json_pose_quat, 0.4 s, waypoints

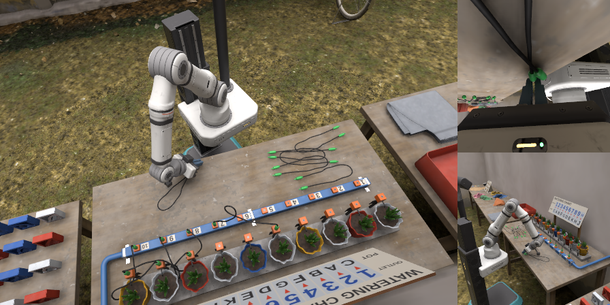R 263 -214 22, -17 70 -69, -97 -25 -1, 4. Base. Camera 802 -364 969, -45 26 -85, 56 83 -5
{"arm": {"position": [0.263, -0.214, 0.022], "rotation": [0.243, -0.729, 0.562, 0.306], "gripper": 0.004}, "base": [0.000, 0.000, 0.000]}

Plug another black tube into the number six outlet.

{"arm": {"position": [0.264, -0.214, 0.019], "rotation": [0.242, -0.728, 0.563, 0.306], "gripper": 0.000}}
